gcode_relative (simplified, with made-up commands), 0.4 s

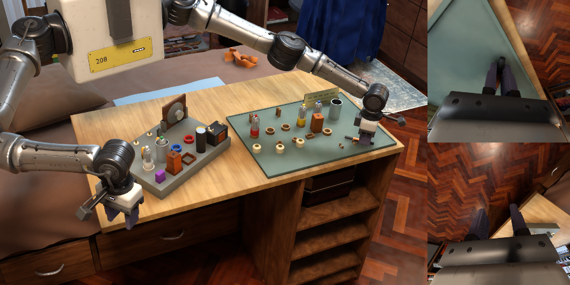R 579 -236 979, 0 0 -100, -87 -49 0, 42. L 536 674 802, 0 0 -100, 57 -82 0, 12. Base. Camera 1344 -492 1829, -65 43 -62, 54 84 1

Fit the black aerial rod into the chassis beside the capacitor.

T2 G91 G1 X-18.2 Y10.3 Z0.3 A0.0 B0.0 C0.0 S23.1
